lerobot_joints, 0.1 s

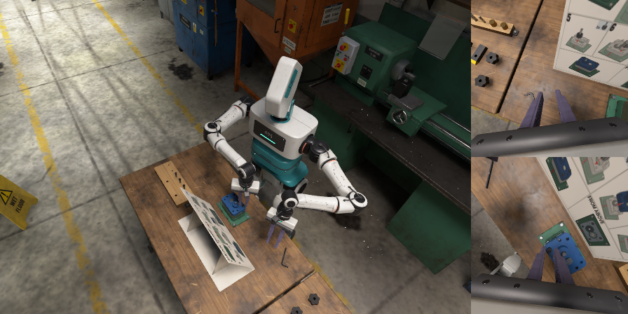R joints 96 -5 -89 77 -85 92 45, 421 97 989, 0 0 -100, 59 -81 0, 21. L joints 82 68 -73 115 -106 89 58, 488 341 999, 33 8 -94, 22 -98 0, 32. Torso joints 380. Base. Camera 1111 630 2310, -50 -44 -75, -69 72 4
{"right_j1.pos": 95.6, "right_j2.pos": -4.6, "right_j3.pos": -88.7, "right_j4.pos": 76.8, "right_j5.pos": -85.0, "right_j6.pos": 92.1, "right_j7.pos": 45.3, "right_grip.pos": 17, "left_j1.pos": 82.2, "left_j2.pos": 67.9, "left_j3.pos": -73.4, "left_j4.pos": 114.6, "left_j5.pos": -105.8, "left_j6.pos": 89.4, "left_j7.pos": 57.8, "left_grip.pos": 25, "t1.pos": 379.9, "forward.pos": 0.0, "left.pos": 0.0, "turn_left.pos": 0.0}

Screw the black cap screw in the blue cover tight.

{"right_j1.pos": 95.1, "right_j2.pos": -4.5, "right_j3.pos": -88.2, "right_j4.pos": 76.9, "right_j5.pos": -85.7, "right_j6.pos": 92.4, "right_j7.pos": 17.8, "right_grip.pos": 17, "left_j1.pos": 82.2, "left_j2.pos": 67.9, "left_j3.pos": -73.4, "left_j4.pos": 114.6, "left_j5.pos": -105.8, "left_j6.pos": 89.4, "left_j7.pos": 57.8, "left_grip.pos": 25, "t1.pos": 379.9, "forward.pos": -0.2, "left.pos": 0.0, "turn_left.pos": 0.0}
